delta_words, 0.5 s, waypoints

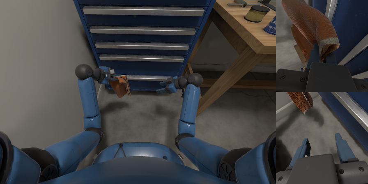R 148 578 441, -63 70 32, 46 0 89, 60. L -142 518 477, 47 72 51, 9 -62 78, 14. Base. Head 0 55. Camera 872, 0 82 57, 100 0 0

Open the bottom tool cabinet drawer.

R right 6 down 31 away 24 tipaway 24 cw 2 tipright 21 L left 19 up 43 away 10 tipaway 5 close 6
